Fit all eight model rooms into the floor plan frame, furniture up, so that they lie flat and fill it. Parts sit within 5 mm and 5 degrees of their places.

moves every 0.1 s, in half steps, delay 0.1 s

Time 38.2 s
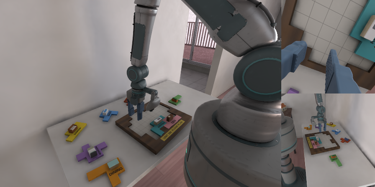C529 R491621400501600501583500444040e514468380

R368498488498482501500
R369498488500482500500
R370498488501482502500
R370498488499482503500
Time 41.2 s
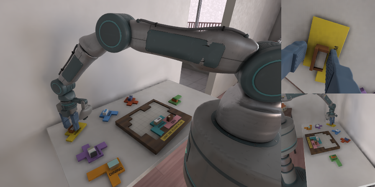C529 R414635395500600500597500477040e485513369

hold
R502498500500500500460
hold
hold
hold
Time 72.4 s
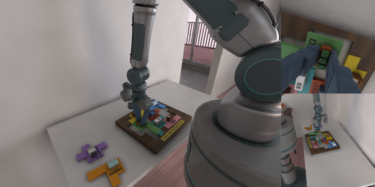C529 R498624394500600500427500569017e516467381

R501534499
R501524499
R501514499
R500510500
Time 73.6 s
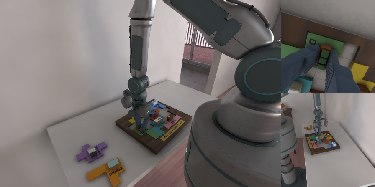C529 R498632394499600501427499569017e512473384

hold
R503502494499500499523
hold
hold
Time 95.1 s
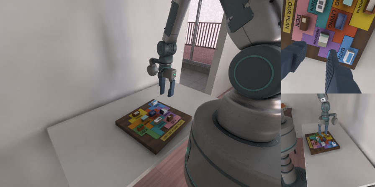C529 R533601432500600500427500569040e552452393

done
